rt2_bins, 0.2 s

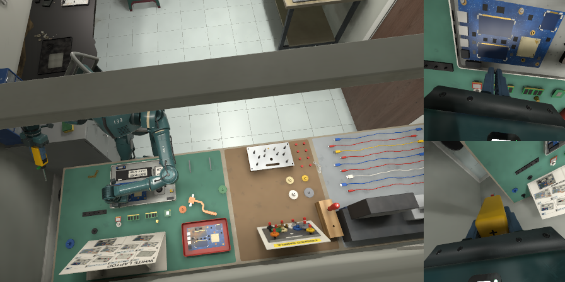R 336 -289 350, 58 -8 -81, 14 99 0, 42. L 460 70 62, 1 0 -100, -16 99 0, 5. Base. Camera 659 643 1529, -39 -9 -92, -14 99 -3

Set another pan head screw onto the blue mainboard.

0 128 128 128 128 128 128 181 114 161 129 127 129 137 244 128 128 128
